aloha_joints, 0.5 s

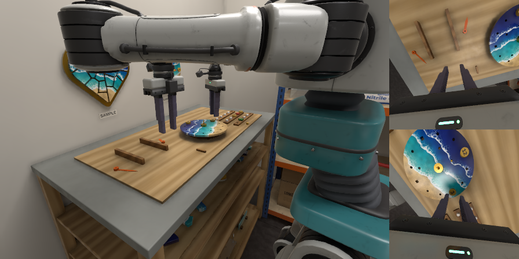R joints 90 34 -93 84 -90 87 -11, 526 -178 82, 0 0 -100, 88 -47 0, 34. L joints 92 41 -89 102 92 -92 -120, 460 180 121, 0 0 -100, -2 -100 0, 37. Torso joints 381. Base. Camera -15 566 334, 63 -69 -35, -75 -67 -2
[1.612, 0.723, -1.547, 1.782, 1.609, -1.614, -2.097, 0.29, 1.570, 0.589, -1.616, 1.469, -1.569, 1.523, -0.199, 0.27, 0.381, 0.000, 0.000, 0.000]

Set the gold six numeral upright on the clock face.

[1.612, 0.722, -1.547, 1.782, 1.609, -1.614, -2.097, 0.29, 1.558, 0.825, -1.604, 1.471, -1.574, 1.524, -0.428, 0.27, 0.381, 0.000, 0.000, 0.000]
